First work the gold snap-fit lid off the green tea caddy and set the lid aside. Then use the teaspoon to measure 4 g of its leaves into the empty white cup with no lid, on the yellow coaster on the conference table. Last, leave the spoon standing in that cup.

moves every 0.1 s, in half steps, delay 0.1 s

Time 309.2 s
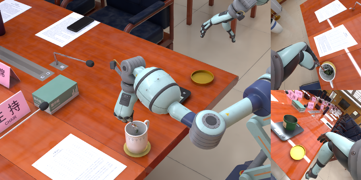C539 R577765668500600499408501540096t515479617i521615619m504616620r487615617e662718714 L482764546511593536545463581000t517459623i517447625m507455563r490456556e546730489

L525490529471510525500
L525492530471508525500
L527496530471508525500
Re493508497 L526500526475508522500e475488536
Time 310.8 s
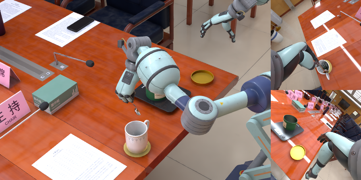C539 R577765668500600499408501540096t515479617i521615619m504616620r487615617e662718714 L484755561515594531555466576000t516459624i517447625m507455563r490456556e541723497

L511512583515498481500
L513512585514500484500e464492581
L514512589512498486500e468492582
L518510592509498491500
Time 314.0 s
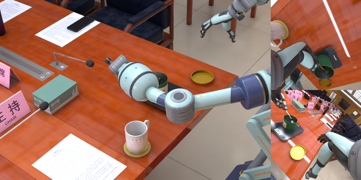C539 R577765668500600499408501540096t515479617i521615619m504616620r487615617e662718714 L495787618556539573513409539000t516459624i517447625m507455563r490456556e529741529

L492492473521500480500
L497490480514500488500
L501494492
L504498497502500498500
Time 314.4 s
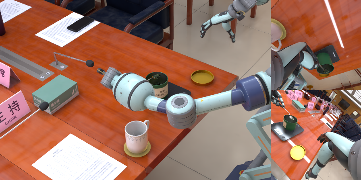C539 R577765668500600499408501540096t515479617i521615619m504616620r487615617e662718714 L492785613559522577502404527000t516459623i517447625m507455563r490456556e530744527

hold
hold
hold
L500492488507500495500
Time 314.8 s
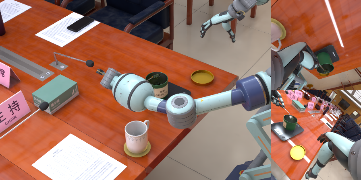C539 R577765668500600499408501540096t515479617i521615619m504616620r487615617e662718714 L492785613560522577501404526000t516459623i517447625m507455563r490456556e530745527

L495488481512500488500
L498490484511500490500
L503496495
hold
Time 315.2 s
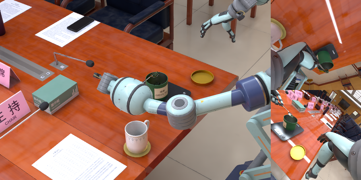C539 R577765668500600499408501540096t515479617i521615619m504616620r487615617e662718714 L491783611561513578495402520000t516459623i517447625m507455563r490456556e530746527

hold
hold
hold
hold
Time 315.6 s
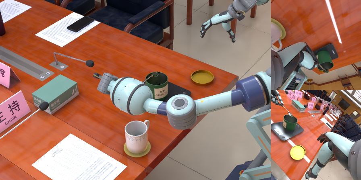C539 R577765668500600499408501540096t515479617i521615619m504616620r487615617e662718714 L491783611561513578495402520000t516459623i517447625m507455563r490456556e530746527

hold
hold
hold
L498498462500496500500
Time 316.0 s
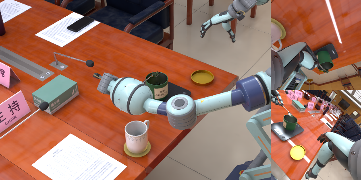C539 R577765668500600499408501540096t515479617i521615619m504616620r487615617e662718714 L491783611561513578495402520000t516459623i517447625m507455563r490456556e530746527

L493496426500492500500
L491496406500488502500
L491496404500488502500
L489496403500488500500
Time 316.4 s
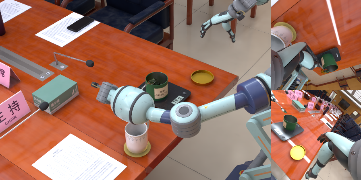C539 R577765668500600499408501540096t515479617i521615619m504616620r487615617e662718714 L489783596555514582494402520000t516459623i517447625m507455563r490456556e533745517

L489498405500490500500
L491498404500490500500
L491496404500488500500e510490476
L491496404500488500500
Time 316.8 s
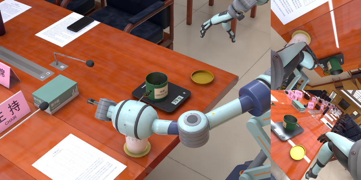C539 R577765668500600499408501540096t515479617i521615619m504616620r487615617e662718714 L485783575548514587493402520000t516459623i517447625m507455563r490456556e538743504

L491496406500488500500
L491498406498490500500
L491498406498490500500
L491498406500488500500
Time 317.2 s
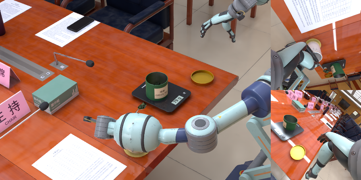C539 R577765668500600499408501540096t515479617i521615619m504616620r487615617e662718714 L482782554540515591491402520000t516459623i517447625m507455563r490456556e543740495

L492496408500488502500
L495494416496490503500
L495488430491494505500
L494478462480500511500
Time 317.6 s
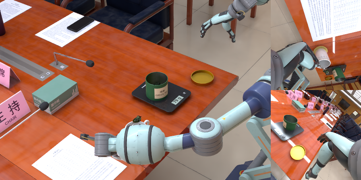C539 R577765668500600499408501540096t515479617i521615619m504616620r487615617e662718714 L479782535532517593491403521000t516459623i517447625m507455563r490456556e546738490

L497470494470506517500
L500466512465508520500
L500464516465508522500
L503466518467510521500
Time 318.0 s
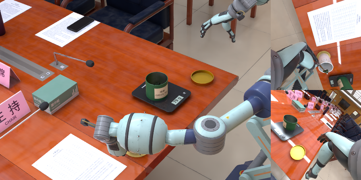C539 R577765668500600499408501540096t515479617i521615619m504616620r487615617e662718714 L477776534532542585504410543000t516459623i517447625m507455563r490456556e548734487

L505470521467510519500
L508472525464508518500
L510472527465508520500
L511474529467510521500
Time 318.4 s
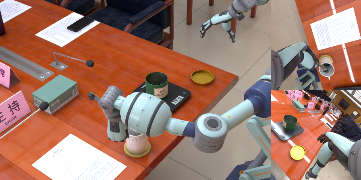C539 R577765668500600499408501540096t515479617i521615619m504616620r487615617e662718714 L478771538529567568521426564000t516459623i517447625m507455563r490456556e548732487

L513476528469510521500
L516476528469510523500
Re494510499 L518478527470510525500e480494525
L520480527471508525500
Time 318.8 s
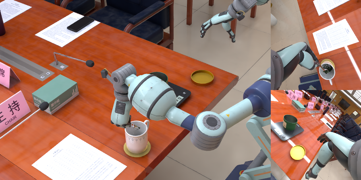C539 R577765668500600499408501540096t515479617i521615619m504616620r487615617e662718714 L480766544519586547538449577000t516459623i517447625m507455563r490456556e547731489

L520480527472508527500
L523486529471510525500
L525490529471510525500
L527494528472510527500
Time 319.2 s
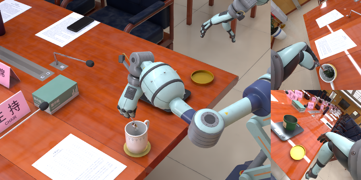C539 R577765668500600499408501540096t515479617i521615619m504616620r487615617e662718714 L484763549503597526551476583000t516459623i517447625m507455563r490456556e545730490

L527498528472510527500
Re494508499 L526500526473508522500e474488541
L524504525477506520500e478470538
L517500516484504515500e481474531
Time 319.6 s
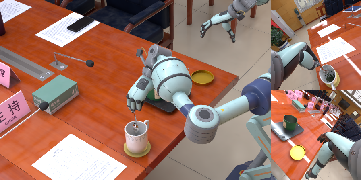C539 R577765668500600499408501540096t515479617i521615619m504616620r487615617e662718714 L488763555485599505558504581000t516459623i517447625m507455563r490456556e543729494

Le486484525
L496490490505500493500
L482472478517500481500
L475460471526500474500
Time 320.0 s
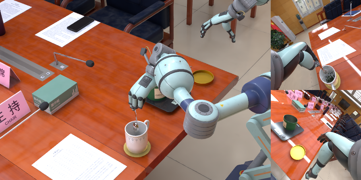C539 R577765668501600499408501540096t515479617i521615619m504616620r487615617e662719714 L489762556483598502559509580000t516459623i517447625m507455563r490456556e542726495

L473458472528500471500
L479468495526500472500
L488484528524500474500
L497498557523500476500
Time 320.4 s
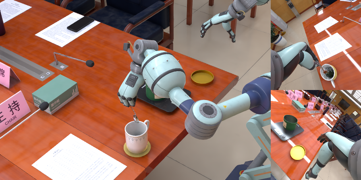C539 R577765668500600499408501540096t515479617i521615619m504616620r487615617e662718714 L484755552504598521558480579000t516459623i517447625m507455563r490456556e543724493

L501508573519500477500
L507512582517500479500
L511512585515498481500
L516512587512498484500
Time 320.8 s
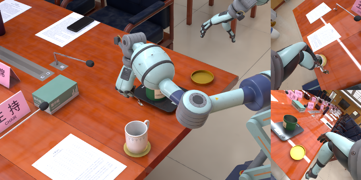C539 R577765668500600499408501540096t515479617i521615619m504616620r487615617e662719714 L485756571523590537551457574000t516459623i517447625m507455563r490456556e538722503

L520512590510498488500e468492582
L525510593509498493500
L527506595505498495500
L532506598502498498500
